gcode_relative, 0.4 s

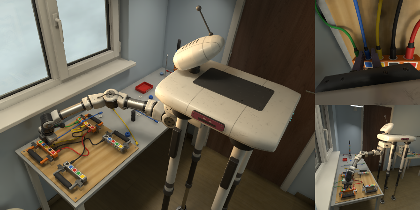R 840 402 50, 29 -1 -96, -96 1 -29, 21. Base. Camera -242 894 1155, 44 -67 -60, -80 -59 7

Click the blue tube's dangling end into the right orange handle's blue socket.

G91 G1 X-16.8 Y-23.6 Z53.1 A0.2 B0.1 C-0.2 S34.3
